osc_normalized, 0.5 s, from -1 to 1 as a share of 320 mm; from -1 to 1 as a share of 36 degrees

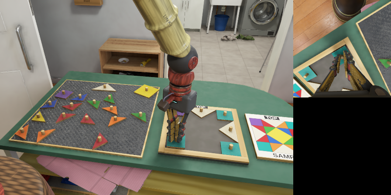R 473 -370 896, -1 0 -100, 43 90 -1, 10. Camera -114 -404 1430, 82 19 -55, 22 -98 -1

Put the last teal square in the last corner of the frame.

[-0.009, 0.015, -0.016, 0.000, 0.000, 0.000, 0.88]
